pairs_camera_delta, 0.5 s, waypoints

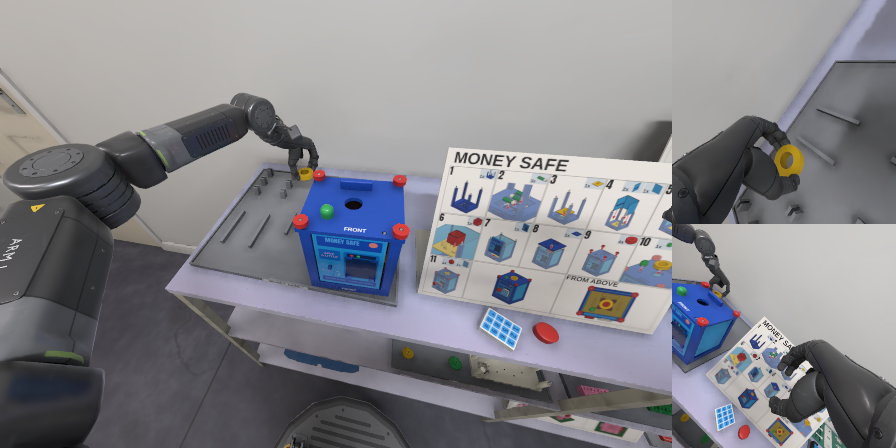R 306 13 176, 1 47 88, -6 -88 47, 40, tips 15 19 124, 24 74 126, 6 74 125, -10 40 66, -21 39 59. L -92 -155 666, 3 68 73, -61 59 -53, 41, tips 15 -17 124, 24 -73 125, 6 -74 125, -10 -42 56, -22 -41 51. Base. Head 12 38. Camera 470, -3 -68 -73

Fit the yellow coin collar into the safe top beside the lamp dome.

R: position x=+0 y=+0 z=+0 rotation rx=+0.1 ry=+0.0 rz=+0.0 thumb thumb_x=+0 thumb_y=+0 thumb_z=+0 index index_x=+0 index_y=+0 index_z=+0 middle middle_x=+0 middle_y=+0 middle_z=+0 ring ring_x=+0 ring_y=+0 ring_z=+0 little little_x=+0 little_y=+0 little_z=+0 | L: position x=+89 y=-22 z=-184 rotation rx=+1.8 ry=+18.7 rz=+12.0 grip=-15 thumb thumb_x=+1 thumb_y=-15 thumb_z=-3 index index_x=-1 index_y=+7 index_z=-1 middle middle_x=+0 middle_y=+7 middle_z=-2 ring ring_x=+0 ring_y=+0 ring_z=+0 little little_x=+1 little_y=+1 little_z=+1 | base forward=+0 left=+0 turn_left=+0.0
